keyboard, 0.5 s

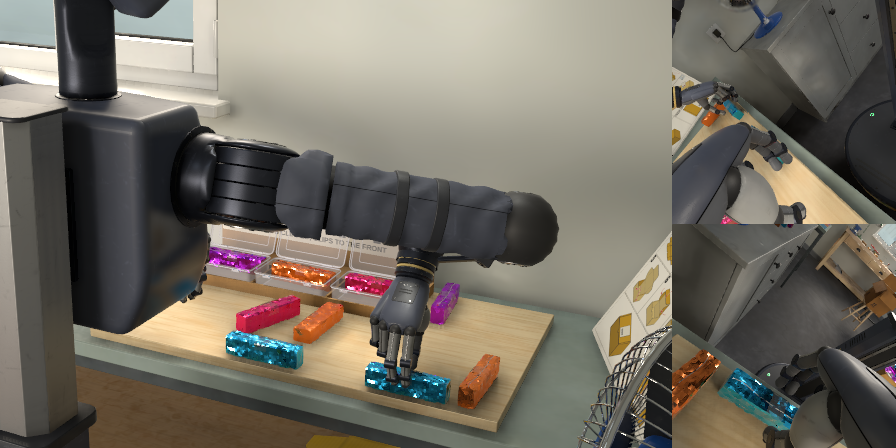R 130 643 1278, 0 100 0, -39 0 -92, 44, tips 15 17 124, 24 76 125, 6 76 125, -10 40 66, -21 40 59. L -242 584 1430, 1 100 0, -71 1 70, 44, tips 15 -17 125, 24 -76 126, 6 -76 125, -10 -40 66, -22 -39 59. Base. Camera 701, 1 31 95, 100 -4 0

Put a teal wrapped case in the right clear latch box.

R> x10 thumb 0 5 0 index 0 -5 0 middle 0 -6 0
